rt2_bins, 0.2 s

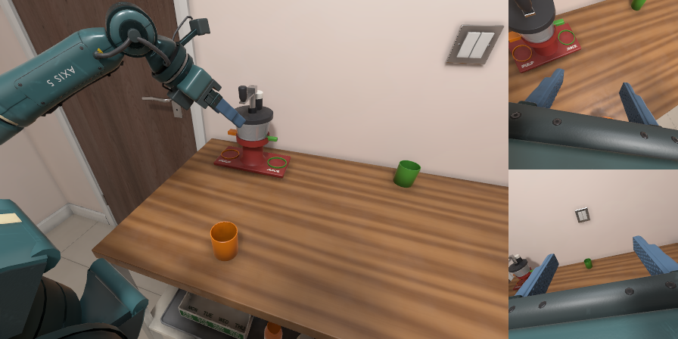R 367 -262 478, 97 24 -7, 25 -97 1, 110. L 455 360 281, 63 -26 -73, -38 -93 0, 82. Base. Head 34 34. Camera 102 50 459, 68 47 -56, 57 -82 0

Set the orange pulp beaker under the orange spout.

0 128 128 128 128 128 128 0 107 119 100 128 126 98 64 128 128 128 128 128
